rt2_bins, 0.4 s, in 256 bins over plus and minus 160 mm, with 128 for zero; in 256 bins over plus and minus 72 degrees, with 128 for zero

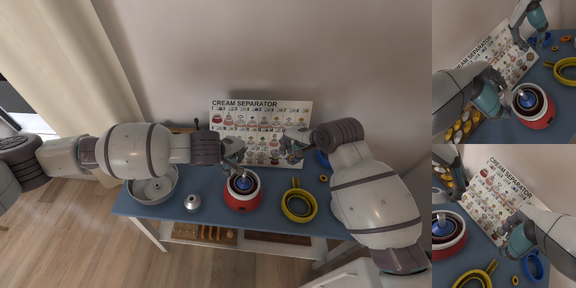R 586 -497 187, -1 0 -100, 99 16 -1, 26, tips 21 35 153, 34 82 154, 9 81 154. L 568 -282 188, 2 -1 -100, -84 55 -2, 49, tips 21 -23 153, 34 -93 154, 9 -92 154. Base. Camera 147 -222 810, 65 -1 -76, -8 -99 -6

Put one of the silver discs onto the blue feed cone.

0 128 128 128 128 128 128 198 128 128 128 128 128 128 128 128 128 115 99 118 128 128 134 181 128 128 128 128 128 128 128 128 128 128 128 128
